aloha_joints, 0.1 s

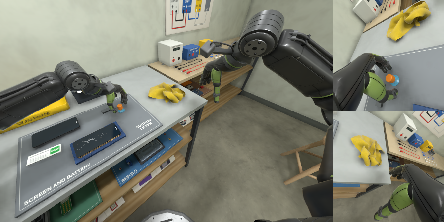R joints 95 59 -62 117 75 -97 54, 457 -243 945, 0 0 -100, 100 0 0, 96, tips 15 -12 123, 21 106 124, 4 106 125, -13 107 122, -28 104 102. L joints 90 41 -80 98 73 -65 29, 557 111 843, 3 -1 -100, -86 51 -3, 50, tips 15 -14 124, 24 -79 125, 6 -80 125, -10 -40 66, -21 -39 60. Torso joints 222. Base. Camera 104 -16 1197, 72 -14 -68, -19 -98 0
[1.575, 0.711, -1.398, 1.704, 1.282, -1.136, 0.500, 0.52, 0.015, -0.014, 0.124, 0.024, -0.079, 0.125, 0.006, -0.080, 0.125, -0.010, -0.040, 0.066, -0.021, -0.039, 0.060, 1.655, 1.025, -1.087, 2.046, 1.317, -1.690, 0.937, 1.00, 0.015, -0.012, 0.123, 0.021, 0.106, 0.124, 0.004, 0.106, 0.125, -0.013, 0.107, 0.122, -0.028, 0.104, 0.102, 0.222, 0.000, 0.000, 0.000]

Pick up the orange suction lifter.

[1.565, 0.712, -1.401, 1.707, 1.272, -1.128, 0.504, 0.52, 0.015, -0.014, 0.124, 0.024, -0.079, 0.125, 0.006, -0.080, 0.125, -0.010, -0.040, 0.066, -0.021, -0.039, 0.060, 1.655, 1.025, -1.087, 2.046, 1.317, -1.690, 0.937, 1.00, 0.015, -0.012, 0.123, 0.021, 0.106, 0.124, 0.004, 0.106, 0.125, -0.013, 0.107, 0.122, -0.028, 0.104, 0.102, 0.222, 0.000, 0.000, -0.001]
